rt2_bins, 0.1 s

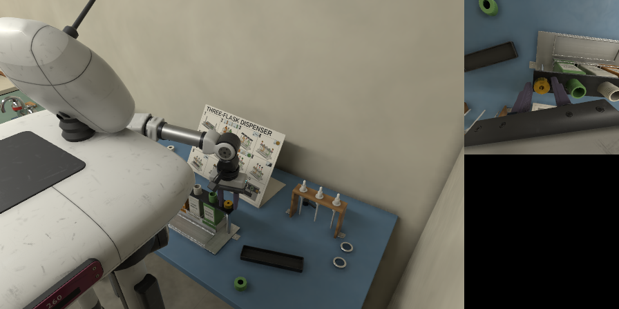R 560 -14 143, -1 1 -100, -32 95 1, 38. Base. Camera -49 -482 852, 67 49 -56, 59 -81 -1

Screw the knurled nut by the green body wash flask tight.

0 128 128 129 130 128 169 167 128 128 128
